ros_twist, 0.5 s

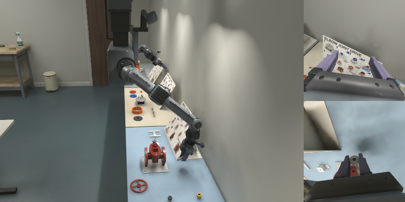R 408 -497 896, -15 19 -97, 9 -98 -20, 27. L 393 545 1209, 72 26 -64, 34 -94 0, 94. Base. Camera 71 -1687 1856, 9 90 -42, 100 -8 3

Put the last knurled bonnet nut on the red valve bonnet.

right_twist: {linear: {x: -0.055, y: 0.001, z: 0.100}, angular: {x: 0.41, y: -0.44, z: 0.44}}
right_gripper: {position: 0.000}
left_twist: {linear: {x: 0.000, y: 0.000, z: 0.000}, angular: {x: 0.00, y: 0.00, z: 0.00}}
left_gripper: {position: 0.094}
cmd_vel: {linear: {x: 0.000, y: 0.000}, angular: {z: 0.000}}
